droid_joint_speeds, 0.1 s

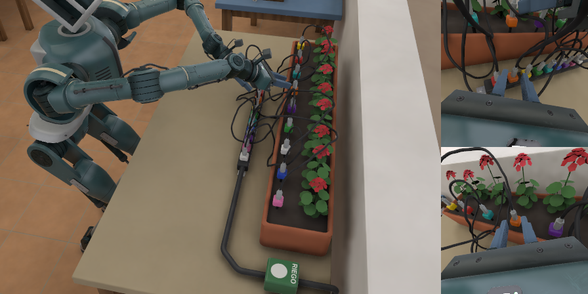R joints 109 4 -117 64 -116 27 63, 702 80 161, 78 42 -46, 47 -88 0, 28. L joints 93 54 -103 112 -145 33 63, 585 144 83, 78 -42 -47, -47 -88 0, 28. Torso joints 251. Base. Camera 735 -1097 1000, -15 70 -70, 98 21 0

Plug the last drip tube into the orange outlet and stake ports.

[0.36, 0.62, 0.05, 1.20, -0.57, 0.37, 0.69, 0.72, 0.44, 0.39, -0.12, 0.43, 0.41, 0.10, -0.21, 0.63, 0.001, 0.000, 0.000, 0.00]
